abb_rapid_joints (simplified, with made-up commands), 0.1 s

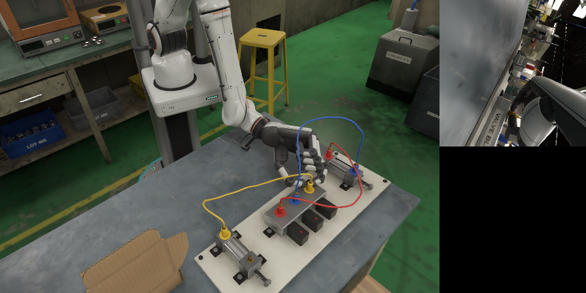R joints -14 36 125 4 -69 -54, 718 184 884, 94 -18 -30, 20 98 2, 2, tips 22 49 155, 27 81 158, 9 64 88, -15 61 79, -32 60 72. Torso joints 510. Base. Camera 1126 -182 1476, -72 23 -65, 36 93 -6
MoveAbsJ [-13.8,36.5,125.0,3.8,-69.1,-54.5], v10, fine, tool0;
g_MoveTo 1.7;
Set_thumb [22.2,49.3,154.6];
Set_index [26.5,80.7,158.0];
Set_middle [9.4,64.0,88.5];
Set_ring [-14.8,61.4,79.0];
Set_little [-31.5,59.9,71.9];
Set_torso [509.9];
Set_base [0.0,0.0,0.0];

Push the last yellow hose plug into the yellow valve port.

MoveAbsJ [-14.4,35.4,126.8,4.8,-70.0,-54.7], v80, fine, tool0;
g_MoveTo 12.9;
Set_thumb [23.2,41.3,154.6];
Set_index [24.5,91.7,157.0];
Set_middle [9.4,63.0,96.5];
Set_ring [-14.8,60.4,81.0];
Set_little [-30.5,55.9,75.9];
